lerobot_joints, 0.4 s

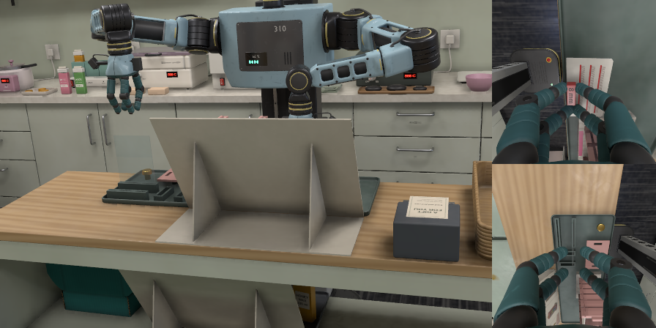R joints 111 56 -100 95 -78 96 39, 493 -277 234, 0 0 -100, -100 -1 0, 16, tips 19 -16 131, 19 16 131, -19 16 131, -19 -17 131. L joints 82 50 -99 127 -104 81 78, 357 138 52, 1 0 -100, 100 -2 1, 8, tips 18 8 131, 19 -16 131, -19 -7 131, -19 5 130. Torso joints 729. Base. Camera 1896 513 555, -90 -31 -30, -30 95 -7
{"right_j1.pos": 111.1, "right_j2.pos": 55.5, "right_j3.pos": -100.2, "right_j4.pos": 95.1, "right_j5.pos": -77.5, "right_j6.pos": 96.0, "right_j7.pos": 38.8, "right_grip.pos": 15, "right_thumb_x.pos": 18.7, "right_thumb_y.pos": -16.2, "right_thumb_z.pos": 130.6, "right_index_x.pos": 18.6, "right_index_y.pos": 16.2, "right_index_z.pos": 131.0, "right_middle_x.pos": -18.6, "right_middle_y.pos": 16.1, "right_middle_z.pos": 130.7, "right_ring_x.pos": -18.6, "right_ring_y.pos": -16.6, "right_ring_z.pos": 131.0, "left_j1.pos": 81.8, "left_j2.pos": 50.1, "left_j3.pos": -98.6, "left_j4.pos": 127.4, "left_j5.pos": -104.2, "left_j6.pos": 81.0, "left_j7.pos": 77.6, "left_grip.pos": 7, "left_thumb_x.pos": 18.2, "left_thumb_y.pos": 8.1, "left_thumb_z.pos": 130.7, "left_index_x.pos": 18.6, "left_index_y.pos": -16.1, "left_index_z.pos": 131.1, "left_middle_x.pos": -18.6, "left_middle_y.pos": -6.8, "left_middle_z.pos": 130.5, "left_ring_x.pos": -18.6, "left_ring_y.pos": 4.7, "left_ring_z.pos": 129.8, "t1.pos": 729.2, "forward.pos": 0.0, "left.pos": 0.0, "turn_left.pos": 0.0}

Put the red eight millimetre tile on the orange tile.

{"right_j1.pos": 110.9, "right_j2.pos": 55.5, "right_j3.pos": -100.3, "right_j4.pos": 94.9, "right_j5.pos": -77.6, "right_j6.pos": 95.9, "right_j7.pos": 38.6, "right_grip.pos": 15, "right_thumb_x.pos": 18.7, "right_thumb_y.pos": -16.8, "right_thumb_z.pos": 130.7, "right_index_x.pos": 18.6, "right_index_y.pos": 16.1, "right_index_z.pos": 131.1, "right_middle_x.pos": -18.6, "right_middle_y.pos": 16.6, "right_middle_z.pos": 130.7, "right_ring_x.pos": -18.6, "right_ring_y.pos": -17.3, "right_ring_z.pos": 130.3, "left_j1.pos": 88.5, "left_j2.pos": 41.2, "left_j3.pos": -92.4, "left_j4.pos": 137.8, "left_j5.pos": -95.8, "left_j6.pos": 89.4, "left_j7.pos": 93.2, "left_grip.pos": 0, "left_thumb_x.pos": 18.2, "left_thumb_y.pos": -4.2, "left_thumb_z.pos": 125.7, "left_index_x.pos": 18.6, "left_index_y.pos": 2.9, "left_index_z.pos": 123.2, "left_middle_x.pos": -18.6, "left_middle_y.pos": 9.5, "left_middle_z.pos": 122.4, "left_ring_x.pos": -18.6, "left_ring_y.pos": -10.3, "left_ring_z.pos": 121.9, "t1.pos": 730.1, "forward.pos": -0.2, "left.pos": 0.0, "turn_left.pos": 0.0}
